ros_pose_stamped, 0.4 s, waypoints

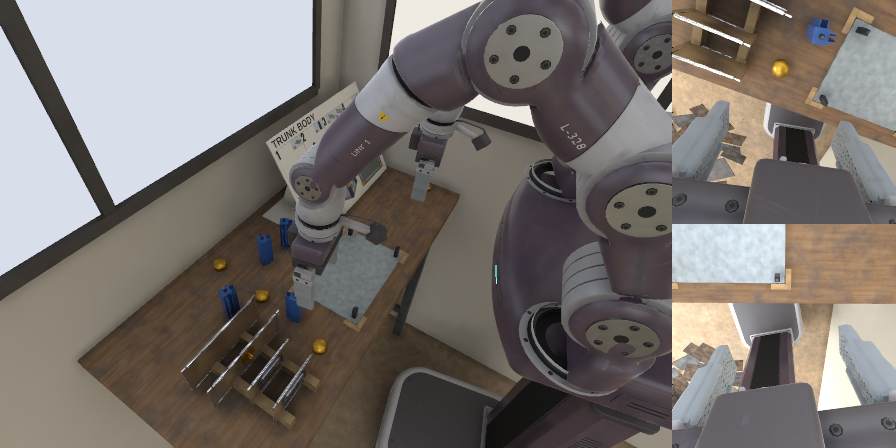R 315 -152 258, 0 0 -100, 0 -100 0, 94. L 433 164 233, 0 0 -100, 0 -100 0, 94. Base. Camera 286 533 756, 22 -68 -70, -93 -36 5
right_pose: {position: {x: 0.3155, y: -0.1517, z: 0.2578}, orientation: {x: 1.000, y: 0.000, z: -0.001, w: 0.001}}
right_gripper: {position: 0.0940}
left_pose: {position: {x: 0.4325, y: 0.1638, z: 0.2333}, orientation: {x: 1.000, y: 0.000, z: -0.001, w: 0.001}}
left_gripper: {position: 0.0940}
base: {forward: 0.0000, left: 0.0000, turn_left: 0.000}

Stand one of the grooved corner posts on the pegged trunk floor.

right_pose: {position: {x: 0.3150, y: -0.1524, z: 0.2579}, orientation: {x: 1.000, y: 0.000, z: 0.000, w: 0.000}}
left_pose: {position: {x: 0.4320, y: 0.1632, z: 0.2336}, orientation: {x: 1.000, y: 0.000, z: 0.000, w: 0.000}}
base: {forward: 0.0893, left: 0.0294, turn_left: -0.160}
